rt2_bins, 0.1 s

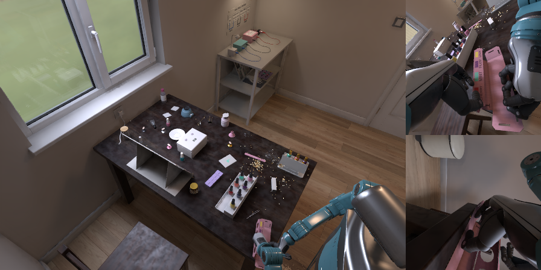R 369 -6 753, 76 13 -63, -18 98 0, 22, tips 17 21 106, 17 73 107, 6 43 74. L 407 11 827, 1 -1 -100, -61 80 -1, 7, tips 18 -31 107, 17 -64 109, 6 -44 74. Base. Camera 454 541 2058, 31 -64 -71, -90 -44 0

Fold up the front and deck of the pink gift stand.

0 128 128 128 128 128 128 190 128 128 128 128 128 128 128 128 128 128 128 128 128 128 128 234 128 128 128 128 128 128 128 128 128 128 128 128
